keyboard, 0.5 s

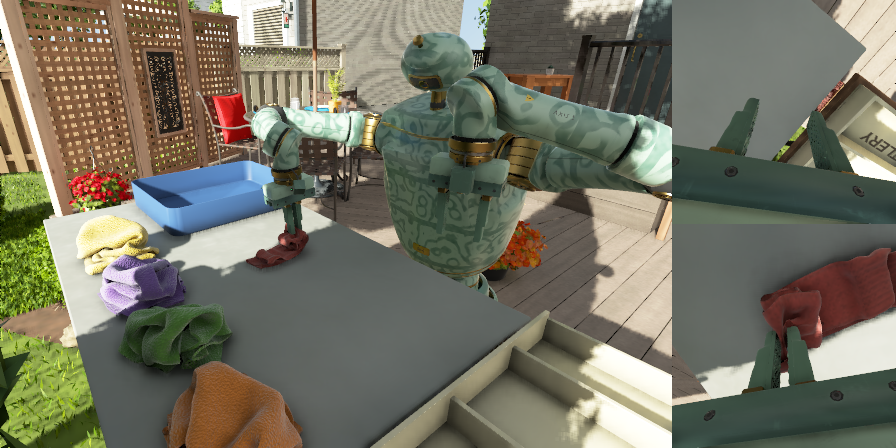R -97 375 860, 9 99 7, -80 11 -59, 9. L 208 260 591, 0 100 0, 86 0 -51, 50. Base. Camera 1232, 0 39 92, 100 -1 0

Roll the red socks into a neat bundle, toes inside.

R> a22 r12 s16 i5 q1 l7 x4
